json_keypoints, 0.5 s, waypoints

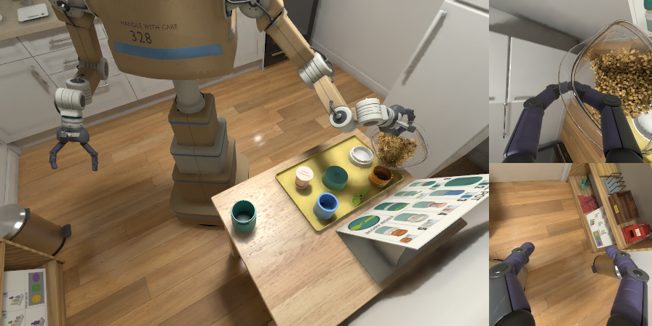R 379 -338 137, 61 -13 -78, 19 -93 31, 106, tips 0 -62 146, 0 61 147. L 187 829 224, -32 83 -46, 49 -27 -83, 0, tips 0 6 144, 0 -6 146. Base. Camera 797 317 805, -57 -6 -82, -8 100 -2
{"right": {"points": [306.1, -322.4, 231.2, 367.3, -279.4, 118.1, 391.3, -397.2, 156.8], "thumb": [0.0, -61.7, 146.1], "index": [0.0, 61.1, 146.5]}, "left": {"points": [225.4, 729.2, 279.4, 192.3, 826.2, 216.1, 182.5, 831.6, 232.6], "thumb": [0.0, 5.9, 144.4], "index": [0.0, -6.2, 145.7]}, "base": [0.0, 0.0, 0.000]}

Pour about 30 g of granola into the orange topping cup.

{"right": {"points": [306.2, -322.8, 231.2, 367.5, -279.7, 118.2, 391.4, -397.5, 156.8], "thumb": [0.0, -62.4, 146.1], "index": [0.0, 60.8, 147.1]}, "left": {"points": [171.8, 756.5, 302.9, 160.7, 842.4, 219.2, 146.7, 850.0, 231.2], "thumb": [0.0, -22.6, 124.8], "index": [0.0, 36.6, 111.7]}, "base": [0.4, -0.3, -0.001]}
